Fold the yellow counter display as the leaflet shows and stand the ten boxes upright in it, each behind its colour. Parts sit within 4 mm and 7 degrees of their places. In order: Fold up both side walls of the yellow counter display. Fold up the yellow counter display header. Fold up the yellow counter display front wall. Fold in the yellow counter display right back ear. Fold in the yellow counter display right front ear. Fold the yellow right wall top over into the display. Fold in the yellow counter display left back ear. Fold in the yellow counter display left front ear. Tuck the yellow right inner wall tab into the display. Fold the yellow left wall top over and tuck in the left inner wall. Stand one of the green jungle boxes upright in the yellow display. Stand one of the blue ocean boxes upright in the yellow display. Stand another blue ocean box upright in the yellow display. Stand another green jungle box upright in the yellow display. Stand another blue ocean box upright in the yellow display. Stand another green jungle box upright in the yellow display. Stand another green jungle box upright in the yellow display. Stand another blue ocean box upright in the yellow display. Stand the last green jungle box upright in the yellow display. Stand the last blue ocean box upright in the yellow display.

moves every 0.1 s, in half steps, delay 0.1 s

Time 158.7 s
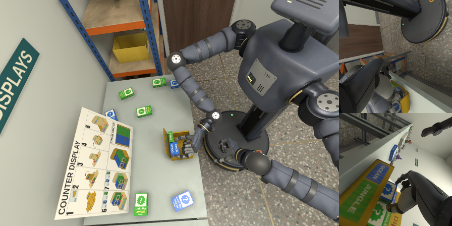C560 R492680308404526490510499401043t515507624i515586625m506544569r490541561l479540555e495633398 L538685301430571503460464416043t515493624i515414626m506457574r490460566l478461559e624629237

Rr500500502l500500504
Rr500500502
Rr500500502
Rr500500502
R501498502500502500500t500497500i500504500r500499501
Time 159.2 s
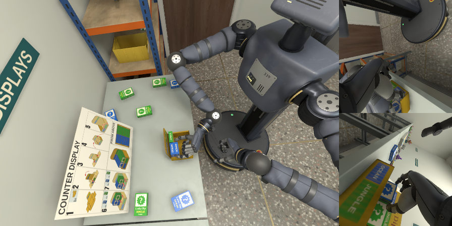C560 R492680308404526490510499401043t515507624i515586625m506544574r490541564l478539559e495633398 L538685301430571503460464416043t515493624i515414626m506457574r490460566l478461559e624629237

R508482506501504497500r500499501
R516464509500508494500
R513448519500518487500
R506444530500526481500e499476498
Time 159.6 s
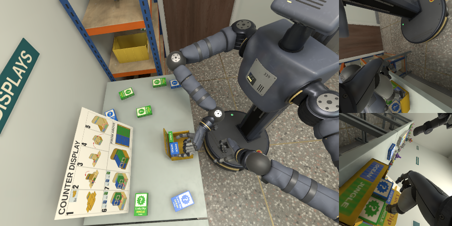C560 R494676309405530494506499400048t515504624i515590625m506544574r490540566l478539559e495632398 L538685301430571503460464416043t515493624i515414626m506457574r490460566l478461559e624629237

R498446537501530478500e496474506
R489452542498532477500e494480513
R484458544496532478500
R479464548496532478500
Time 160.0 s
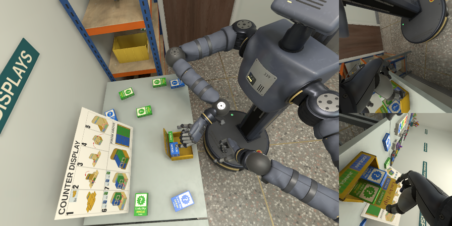C560 R493665318412545514484499401048t515504624i515590625m506544574r490540566l478539559e494627399 L538685301430571503460464416043t515493624i515414626m506457574r490460566l478461559e624629237

R474470547495530479500
R471476549493530479500
R468482547493532479500
R466488548491532480500
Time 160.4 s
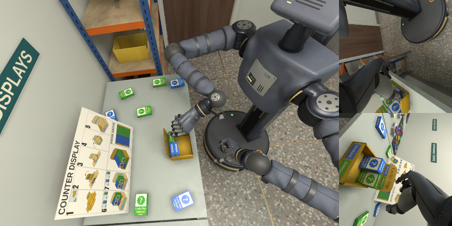C560 R488660329425559530462499408048t515504624i515590625m506544574r490540566l478539559e492627405 L538685301430571503460464416043t515493624i515414626m506457574r490460566l478461559e624630237

R464494547489532481500e494502536
R462498548489530481500
R461500546487530481500
R461504546487530481500
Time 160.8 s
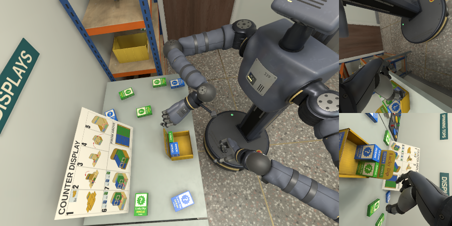C560 R481659340443572540442499419048t515504624i515590625m506544574r490540566l478539559e491628413 L538685301430571503460464416043t515493624i515414626m506457574r490460566l478461559e624629237

R461502546486532484500
R461504546484532485500
R462506543484530485500
R462508543482530485500
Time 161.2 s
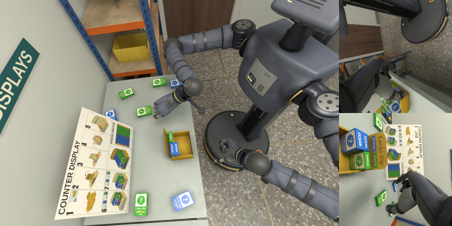C560 R473660349463583542424499434048t515504624i515590625m506544574r490540566l478539559e491631421 L538685301430571503460464416043t515493624i515414626m506457574r490460566l478461559e624629237

R462510543481530488500
R462510543481530490500
R462510541481530490500e505508537
R462510541480530490500
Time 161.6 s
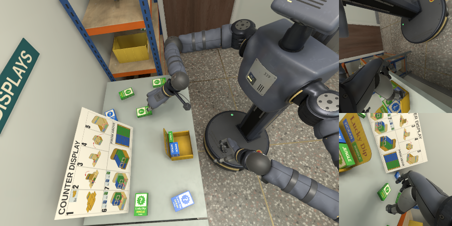C560 R467663357478590537413499450048t515504624i515590625m506544574r490540566l478539559e492635430 L538685301430571503460464416043t515493624i515414626m506457574r490460566l478461559e624629237

R464512542480530490500
R464512542478530493500
R466512542479530495500
R466512542477532495500
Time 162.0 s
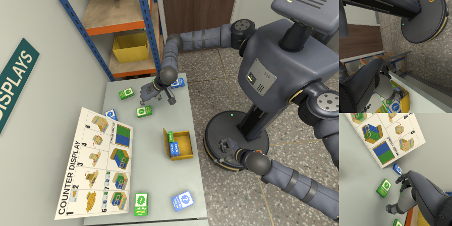C560 R459666367493597525403499474048t515504624i515590625m506544574r490540566l478539559e493638438 L538685301430571503460464416043t515493624i515414626m506457574r490460566l478461559e624629237

R465514540477532495500
R465514540478530497500
R468514541478530499500
R468514541477530502500
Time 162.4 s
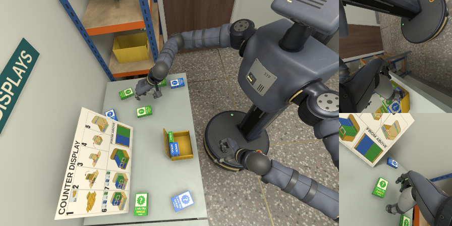C560 R452669375499600509400500497048t515504624i515590625m506544574r490540566l478539559e496642446 L538685301430571503460464416043t515493624i515414626m506457574r490460566l478461559e624629237

R469514539477530502500e515508535
R469514539477530502500
R469514539478530504500
R471516538479530505500
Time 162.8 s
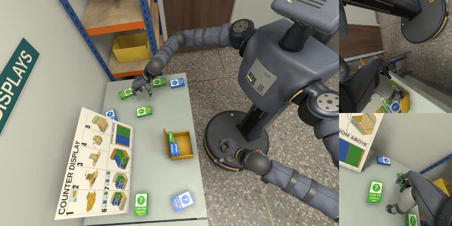C560 R446671382499600494401500517048t515504624i515590625m506544574r490540566l478539559e499644454 L538685301430571503460464416043t515493624i515414626m506457574r490460566l478461559e624629237

R471516538479532507500
R471514538479532507500
R473514537480530509500
R475516537481530511500
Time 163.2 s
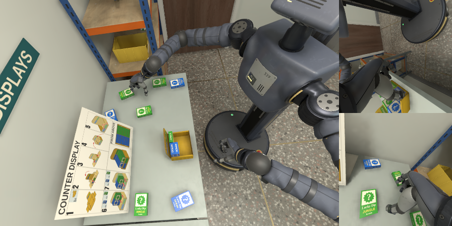C560 R438675390490597478409500541048t515504624i515590625m506544574r490540566l478539559e503647459 L538685301430571503460464416043t515493624i515414626m506457574r490460566l478461559e624629237

R475516537481530511500
R474518535481530511500
R474518535482530515500
R475518532483532517500e514510514
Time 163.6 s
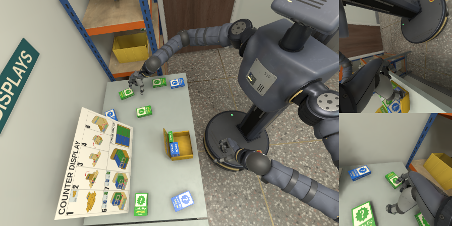C560 R432678397476592468420500560048t515504624i515590625m506544574r490540566l478539559e506650464 L538685301430571503460464416043t515493624i515414626m506457574r490460566l478461559e624629237

R475518532483532517500
R475518532485530516500
R477520531485530516500
R477520531485530518500
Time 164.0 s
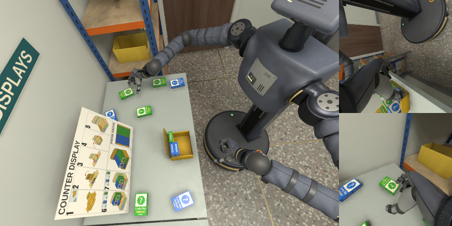C560 R426682404457583465436500577048t515504624i515590625m506544574r490540566l478539559e509653466 L538685301430571503460464416043t515493624i515414626m506457574r490460566l478461559e624629237

R478522529488530519500
R480524526490530519500
R484524521492524513500
R488522513495514510500
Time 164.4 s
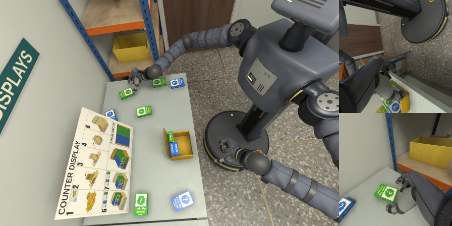C560 R421686410440573469454500589048t515504624i515590625m506544574r490540566l478539559e511658466 L538685301430571503460464416043t515493624i515414626m506457574r490460566l478461559e624629237

R493514509498508505500
hold
hold
hold
R500520500501500502500t500502500i500499500
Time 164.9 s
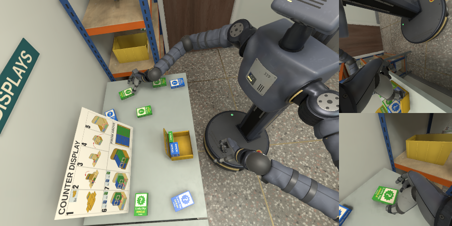C560 R419689412436571471459501591048t515504624i515590625m506544574r490540566l478539559e512660464 L538685301430571503460464416043t515493624i515414626m506457574r490460566l478461559e624629237

R501538502t500507500i500494500m500500499r500500498l501500499e504508501
R503546501t500501500i500499500m500500501r500501500l501500500
R501536502t500506500i500495500m500500499r500500499l500500499
R500524500t500499500i500501500m500500501r500500501l500500501
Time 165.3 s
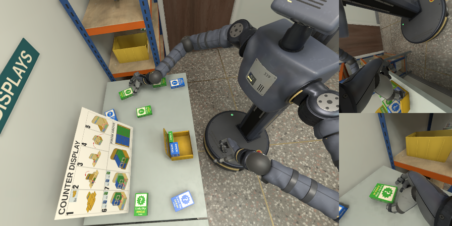C560 R419695412435571471459500591042t515508624i515586626m506544574r490540565l479539559e512662464 L538685301430571503460464416043t515493624i515414626m506457574r490460566l478461559e624629237

hold
hold
R502498499502500499500t500504500i500496500
Rt500511500i500489500
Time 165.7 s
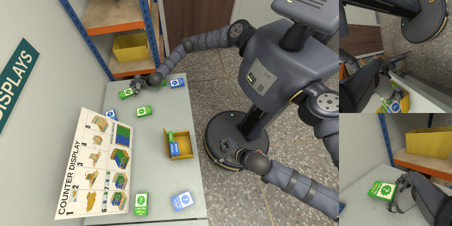C560 R419698412435571471459500591043t515508624i515587626m506544574r490540566l479539560e513663464 L538685301430571503460464416043t515493624i515414626m506457574r490460566l478461559e624629237

R500500500t500511500i500489500
Rt500510500i500488500
Rt501501500i501497500m500500499r500500499l500500499
Rt501506499i501493499m500500497r500500497l500500497
R500496500500498500500t501507499l501500497
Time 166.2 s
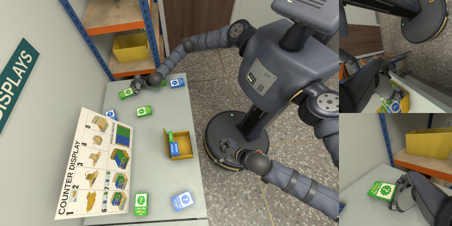C560 R420698412436571472459499591034t515513625i515580626m506544574r490540566l479539560e513663464 L538685301430571503460464416043t515493624i515414626m506457574r490460566l478461559e624629237

R505480496499496498500t500510499i500491499m500500497r500500497
R509462490501492497500t500510499m500500497r500500497l501501498
R517452481506482492500i501491499m500500497l501500498
R521452476509472484500m500500497r500500497l500500498
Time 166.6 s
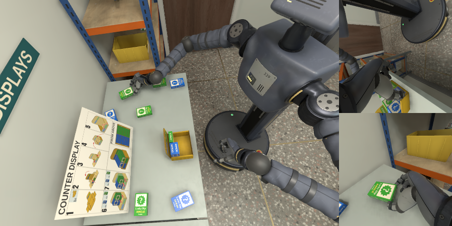C560 R420694411437572470456500590034t515513624i515580625m506544571r490540562l479540557e513661465 L538685301430571503460464416043t515493624i515414626m506457574r490460566l478461559e624629237

R524456472511468483500m500500497r500500497l500500498
R527464469513466483500e492468513
R531468468513466483500m500500497r500501497l500501498e491468510
R530470466514466485500
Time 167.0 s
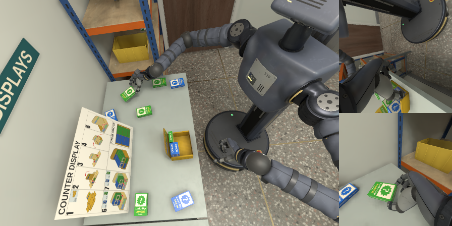C560 R425686406451579464440499580034t515513624i515580625m506544567r490540560l479540554e511655468 L538685301430571503460464416043t515493624i515414626m506457574r490460566l478461559e624629237

R532474463514466486500m500500497l500501498
R532476463516466486500
R532478463517466488500m500501498r500501499
R532478463517466490500
